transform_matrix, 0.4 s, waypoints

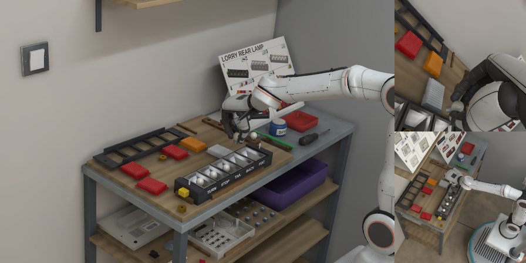R 660 -53 112, 12 -31 -94, 98 -10 16, 15, tips 21 48 176, 34 84 178, 9 85 178, -14 58 86, -31 57 78. Camera -462 1258 969, 63 -63 -45, -68 -73 7
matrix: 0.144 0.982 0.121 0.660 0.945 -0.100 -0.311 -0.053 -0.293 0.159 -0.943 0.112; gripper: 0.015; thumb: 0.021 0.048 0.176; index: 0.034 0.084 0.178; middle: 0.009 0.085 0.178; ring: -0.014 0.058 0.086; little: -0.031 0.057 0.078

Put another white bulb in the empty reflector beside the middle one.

matrix: 0.010 0.978 0.210 0.610 0.934 0.066 -0.350 -0.014 -0.356 0.199 -0.913 0.100; gripper: 0.000; thumb: 0.021 0.052 0.176; middle: 0.009 0.082 0.177; little: -0.030 0.057 0.078
